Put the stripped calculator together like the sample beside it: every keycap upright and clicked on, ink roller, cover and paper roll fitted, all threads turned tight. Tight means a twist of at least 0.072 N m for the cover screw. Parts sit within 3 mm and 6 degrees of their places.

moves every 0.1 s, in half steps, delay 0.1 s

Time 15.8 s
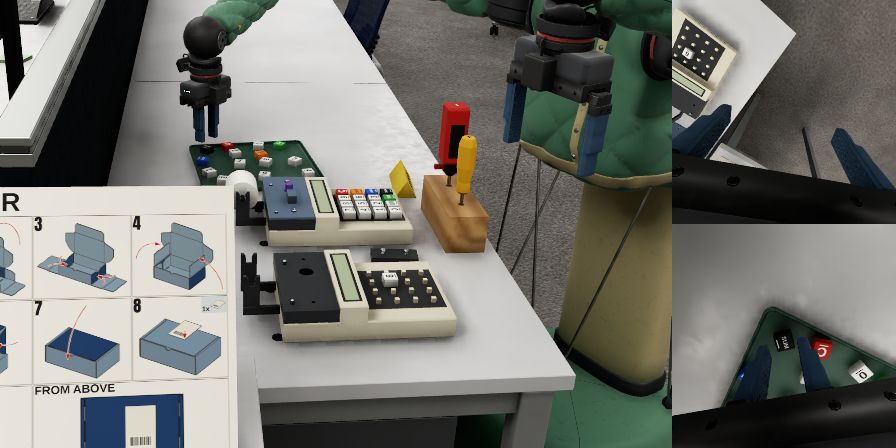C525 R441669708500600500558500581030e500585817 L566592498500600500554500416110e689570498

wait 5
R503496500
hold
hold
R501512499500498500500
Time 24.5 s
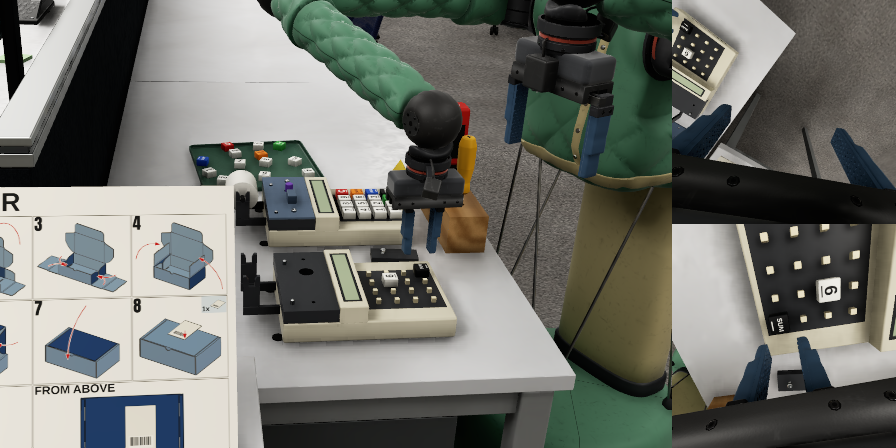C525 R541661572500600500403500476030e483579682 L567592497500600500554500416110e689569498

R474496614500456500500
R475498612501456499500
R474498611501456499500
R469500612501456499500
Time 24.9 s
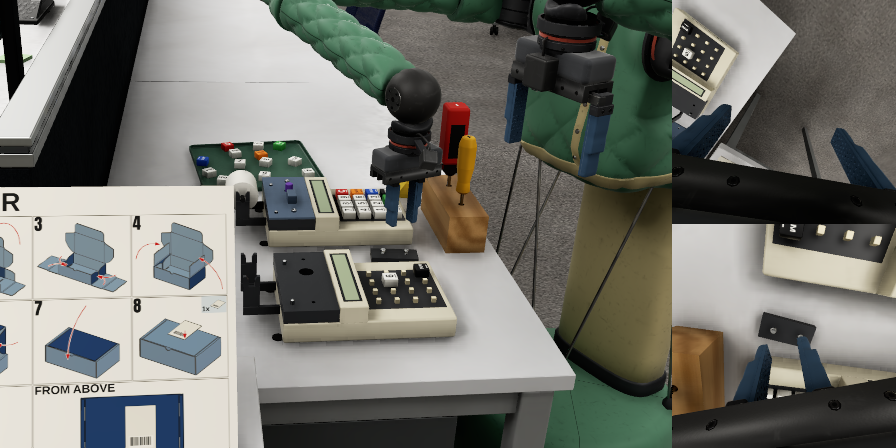C525 R535660595500600499415499447030e476577704 L567592498500600500554500416110e689570498

R466498612501456501500e485500608
R462498611501458501500e491496610
R461496610500458500500e496498616
R458500610501456499500e501504620
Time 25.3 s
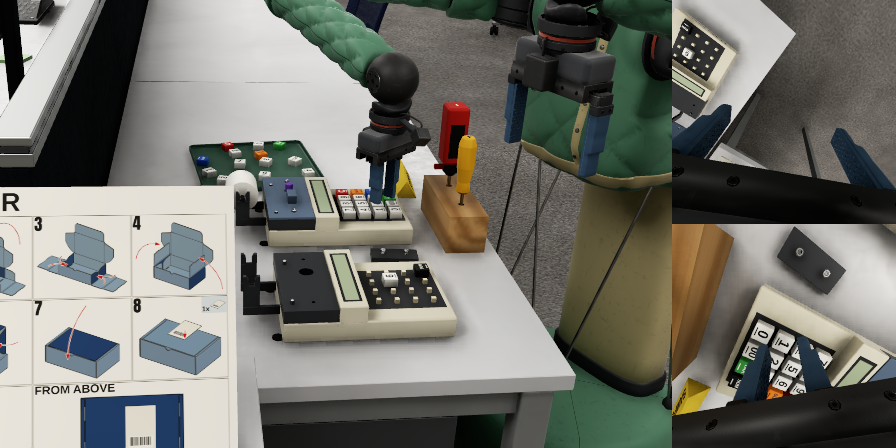C525 R528660619499600499436499423030e472576728 L567592498500600500554500416110e689569498

R454496605501456499500
R451498603501458501500
R447500604501456501500
R445498603500456500500e527506621
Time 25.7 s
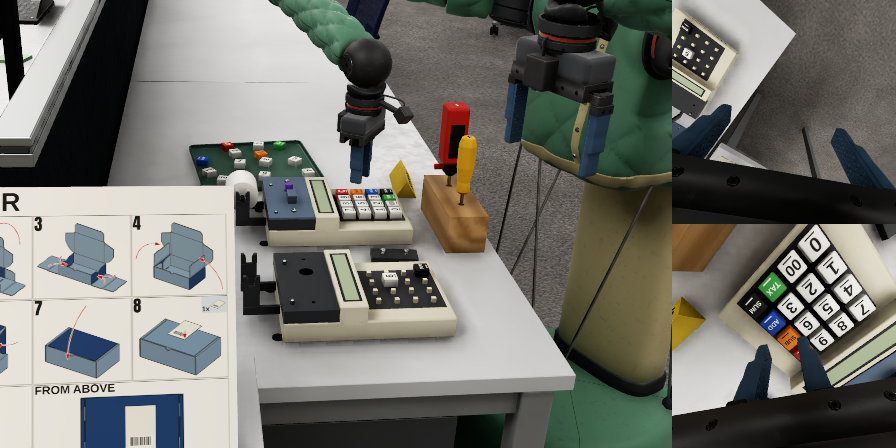C525 R519660641500600499464499407030e474577756 L567592498500600500554500416110e689569498

R442498600501456499500e532504620
R442498600501456501500e537508617
R441502599501456501500e541512610
R445514591500458500500e543516594
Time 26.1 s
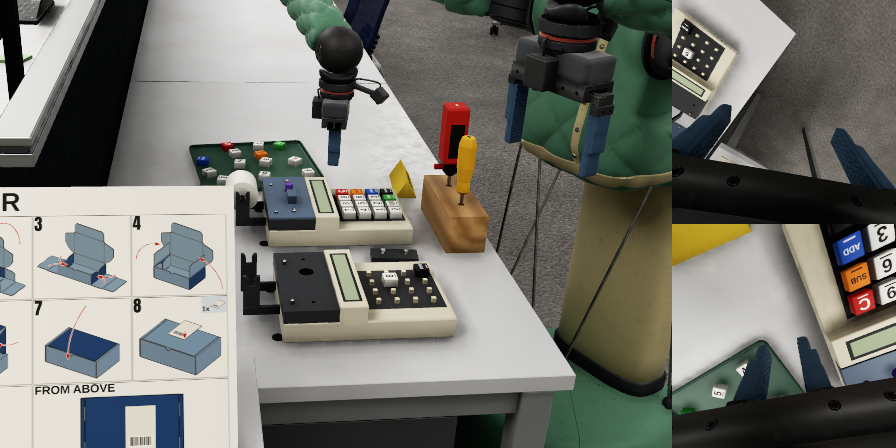C525 R507660663500600499496499400030e482578784 L567592498500600500554500416110e689569498

R449528584500460500500
R468540556501468501500
R483542529501478501500
R494526509501488501500
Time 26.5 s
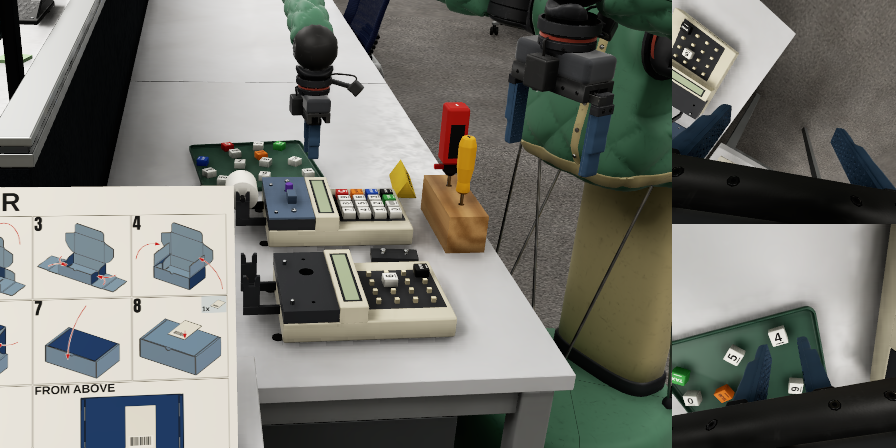C525 R497665679500600499525499403030e491582802 L567592498500600500554500416110e689570498

hold
hold
R503496503500500500500
R501498501
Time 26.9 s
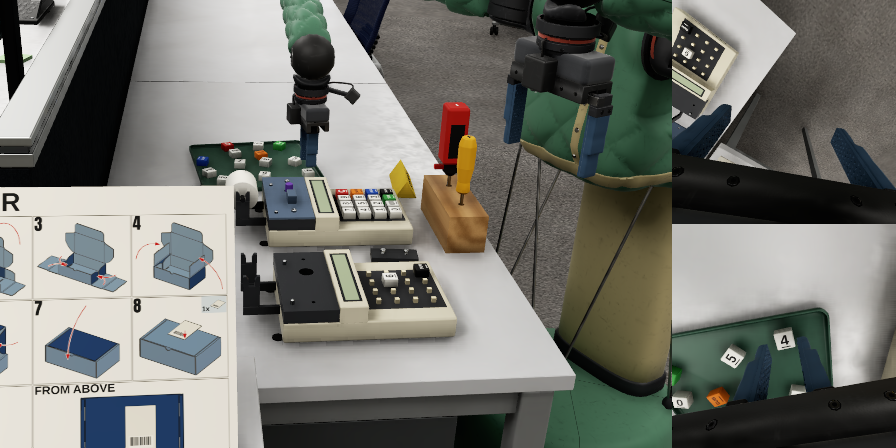C525 R496669680500600500530500405030e491583803 L566592498500600500554500416110e689570498

R501500501
R501512501
R501524501
R501524501
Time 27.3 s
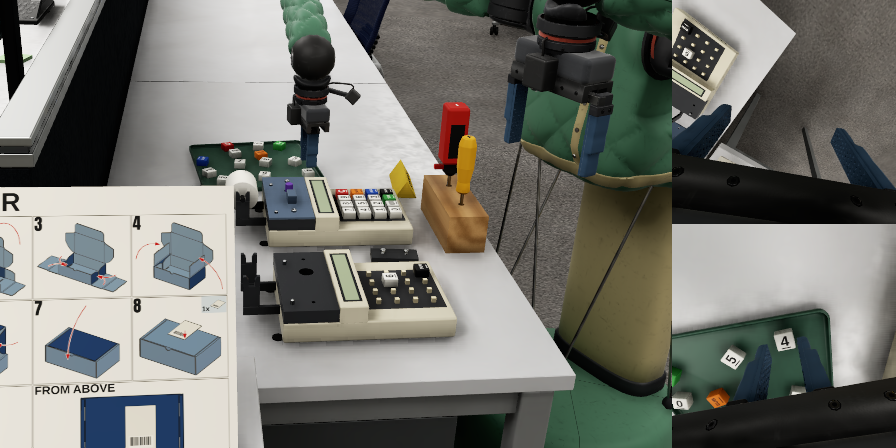C525 R496669680500600500530500405030e491584803 L567592498500600500554500416110e689570498

R501516501
R501508501
R501502501500500500470
hold
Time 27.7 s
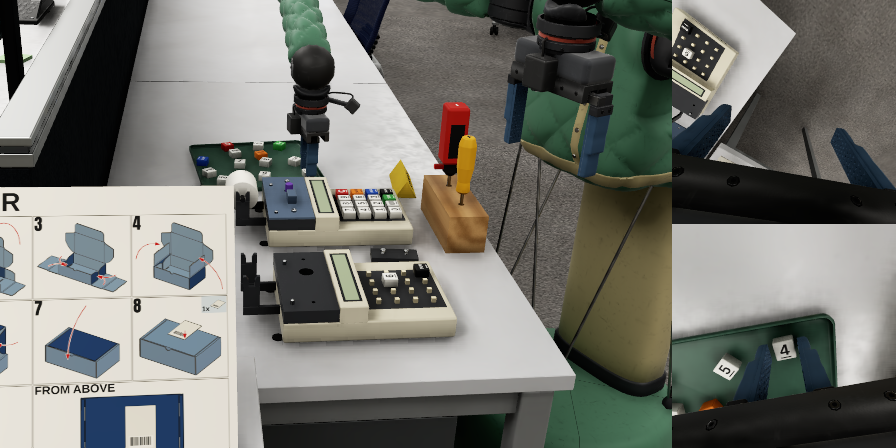C525 R496674680500600500530500405030e490585802 L567592498500600500554500416110e689570498

hold
hold
R500494500
R500470500500504500500
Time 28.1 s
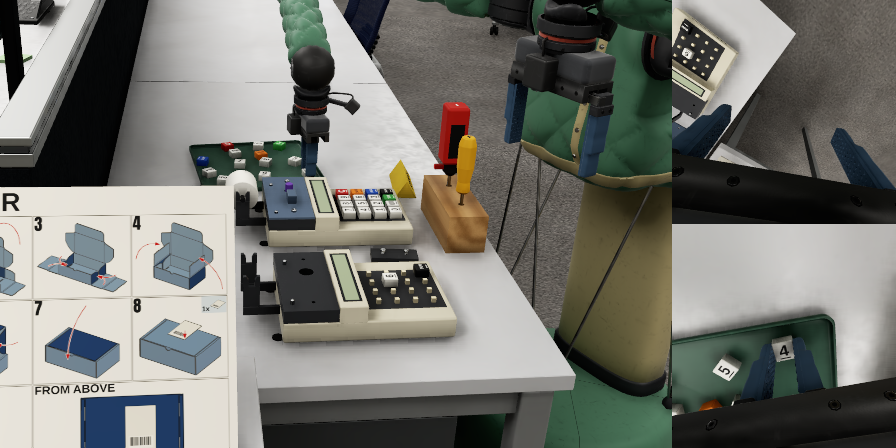C525 R496675680500600500530500405021e490585802 L567592498500600500554500416110e689570498

R503444494500514500500e497478497
R511428469500536500500e484472471
R517428439500558500500e468468435 Le490496499
R523448416500568500500e456472405
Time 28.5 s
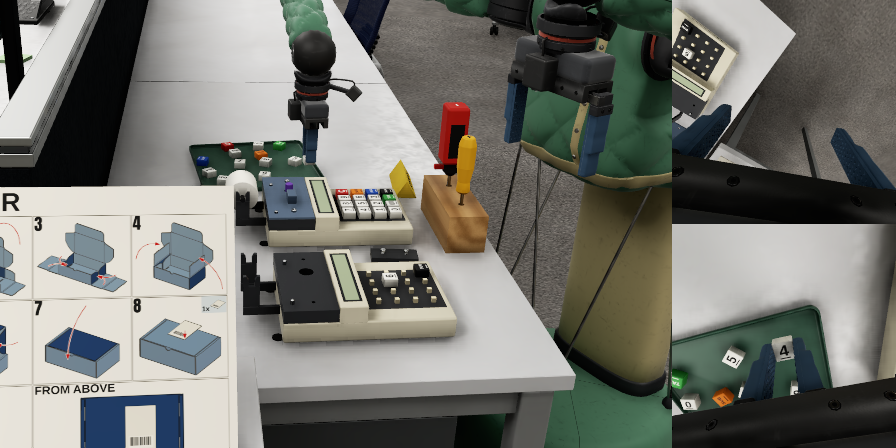C525 R497665677500600500517500401021e489582800 L567592498500600500554500416110e689570498

R527468401500572500500e450476385
R529488395500572500500e451488378
R531490393497570500500e460488372
R531496396497570500500
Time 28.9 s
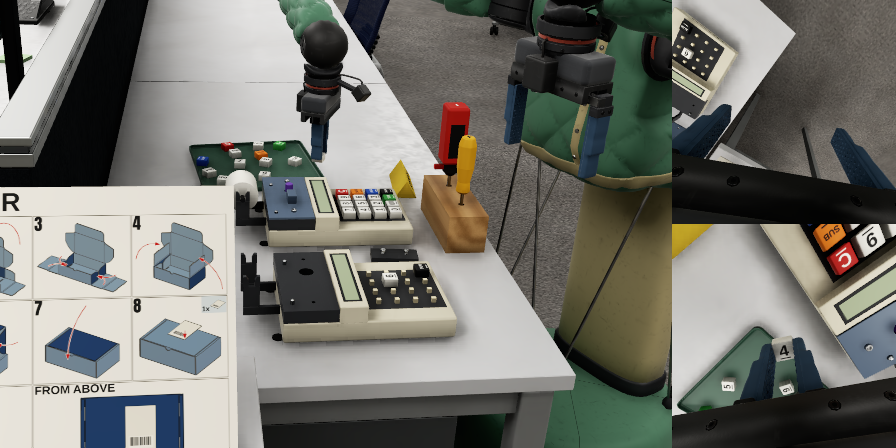C525 R502657657500600501466501406021e480576778 L566592497500600500554500416110e689569499

R528498396497570500500
R529498395500572500500
R529498392500572500500e482500372
R529498395499570501500e491496374
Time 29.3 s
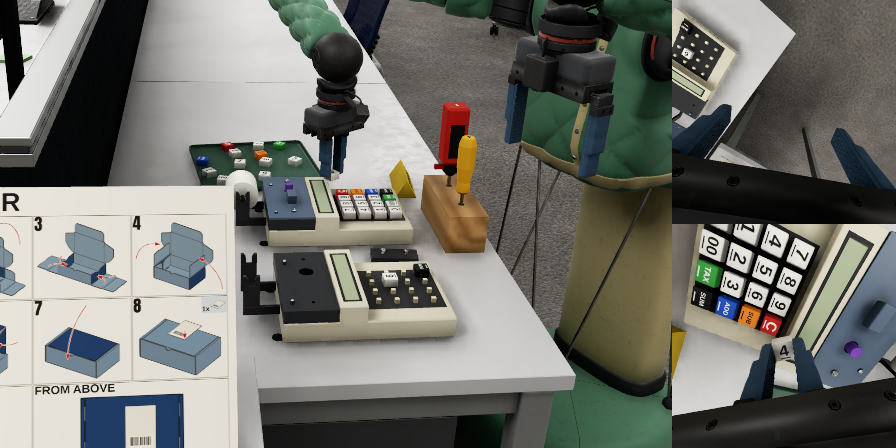C525 R508657634500600501423500436021e474575752 L567592498500600500554500416110e689569499

R529498395499572501500e497500377
R529496395497572500500e504504375
R528496396497570500500
R528496396499570501500
